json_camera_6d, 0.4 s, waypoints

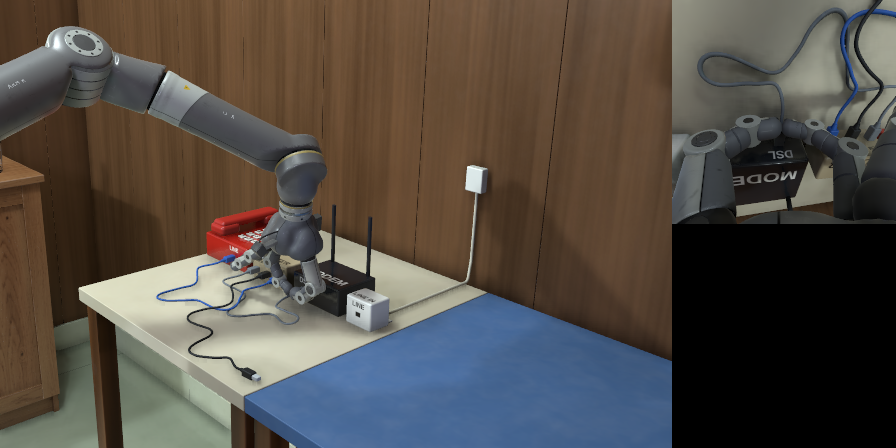R -87 133 1505, -8 86 50, -72 -40 57, 0, tips 0 -15 158, 30 126 156, 0 7 160, -30 126 155. Base. Camera 1409, 3 -95 -31
{"arm": {"position": [-0.087, 0.133, 1.505], "rotation": [-0.691, 0.311, -0.652, -0.718, -0.395, 0.573], "gripper": 0.000, "thumb": [0.000, -0.015, 0.158], "index": [0.030, 0.126, 0.156], "middle": [0.000, 0.007, 0.160], "ring": [-0.030, 0.126, 0.155]}, "base": [0.000, 0.000, 0.000]}

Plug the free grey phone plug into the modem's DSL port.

{"arm": {"position": [-0.092, 0.136, 1.503], "rotation": [-0.689, 0.309, -0.656, -0.720, -0.395, 0.571], "gripper": 0.000, "thumb": [0.000, -0.011, 0.157], "index": [0.030, 0.126, 0.156], "middle": [0.000, 0.002, 0.158], "ring": [-0.030, 0.127, 0.155]}, "base": [0.000, 0.000, 0.000]}
